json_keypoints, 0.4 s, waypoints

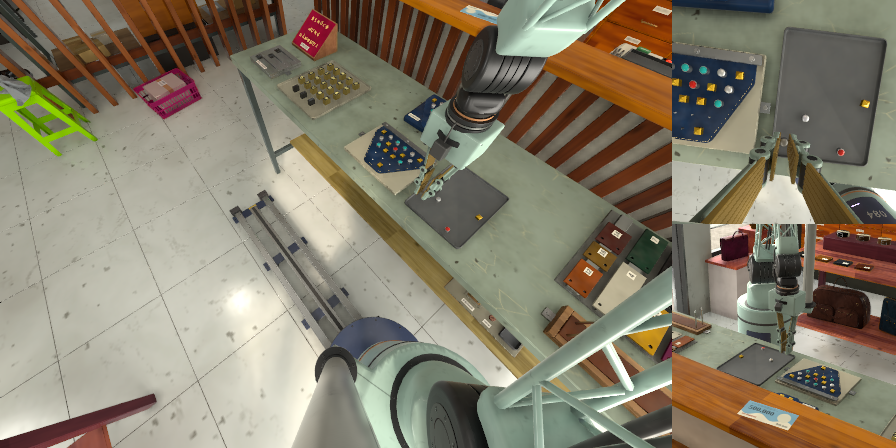R 496 223 921, 0 0 -100, -34 -94 0, 14. Camera 34 243 1457, 38 24 -89, 52 -85 0
{"arm": {"points": [495.5, 223.5, 1041.0, 501.7, 239.5, 921.0, 490.1, 207.4, 920.9]}}

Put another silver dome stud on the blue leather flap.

{"arm": {"points": [565.8, 369.6, 1058.8, 569.0, 378.8, 938.7, 562.1, 360.0, 938.8]}}
